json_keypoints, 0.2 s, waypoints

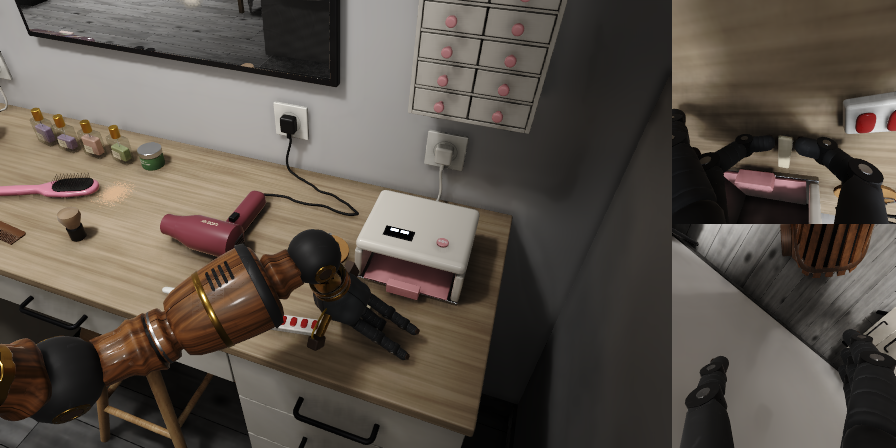R 348 -237 786, 0 0 -100, 0 100 0, 126, tips 0 -75 145, 23 74 147, 0 74 147, -23 74 147. L 634 417 784, 36 9 -93, -54 83 -13, 20, tips 0 21 129, 23 -103 129, 0 -17 131, -23 -100 132. Camera 380 -65 1492, 30 69 -66, 91 -41 0
{"right": {"points": [347.7, -237.0, 905.6, 347.6, -310.1, 785.6, 347.6, -164.0, 785.6], "thumb": [0.0, -75.3, 145.1], "index": [23.0, 73.6, 146.7], "middle": [0.0, 73.6, 146.7], "ring": [-23.0, 73.6, 146.7]}, "left": {"points": [591.2, 406.9, 896.0, 623.0, 434.1, 781.7, 644.6, 400.7, 786.9], "thumb": [0.0, 20.7, 128.7], "index": [23.0, -102.7, 128.8], "middle": [0.0, -17.1, 130.6], "ring": [-23.0, -99.8, 131.7]}}

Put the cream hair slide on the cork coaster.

{"right": {"points": [348.1, -236.9, 905.5, 347.9, -310.0, 785.6, 348.0, -163.9, 785.5]}, "left": {"points": [591.4, 406.9, 894.6, 625.0, 430.8, 780.7, 643.0, 403.1, 785.0], "thumb": [0.0, 17.8, 128.7], "index": [23.0, -102.8, 128.6], "middle": [0.0, -12.1, 130.6], "ring": [-23.0, -103.5, 128.3]}}
